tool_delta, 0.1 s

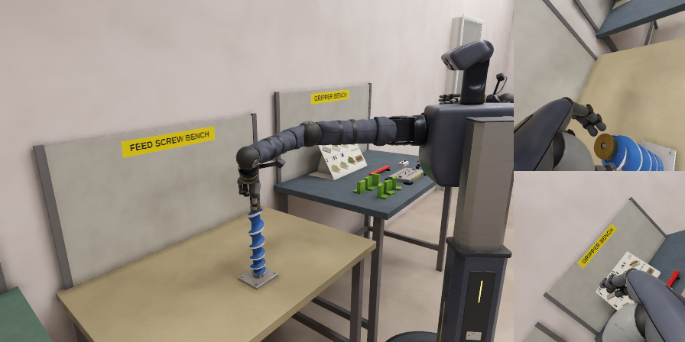R 849 137 1574, -99 6 13, 13 -5 99, 96, tips 15 -12 123, 21 106 124, 4 106 125, -13 107 122, -28 104 102. L -26 436 1134, 0 100 0, 3 0 -100, 44, tips 14 -18 124, 23 -76 125, 6 -77 125, -10 -41 62, -22 -41 57. Camera 731, -1 27 96, 100 4 0

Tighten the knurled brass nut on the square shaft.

L499503478500500497516t501508500i500491500m500493500r500500502l500500501
